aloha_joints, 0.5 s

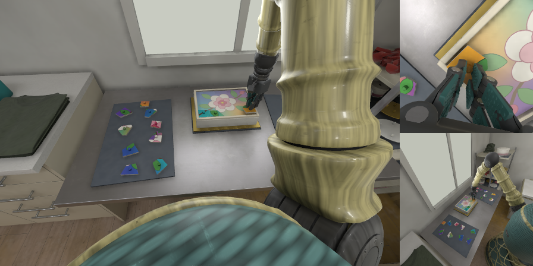R joints 145 13 -38 118 25 -29 27, 524 -589 892, 0 -1 -100, 100 5 0, 12. Torso joints 585. Base. Head -32 50. Camera 116 -41 1429, 55 -34 -77, -52 -85 0
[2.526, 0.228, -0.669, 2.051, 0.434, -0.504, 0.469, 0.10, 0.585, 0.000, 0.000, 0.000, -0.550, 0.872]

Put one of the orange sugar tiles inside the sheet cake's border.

[2.516, 0.246, -0.663, 2.055, 0.435, -0.481, 0.461, 0.08, 0.585, 0.000, 0.000, 0.000, -0.549, 0.871]
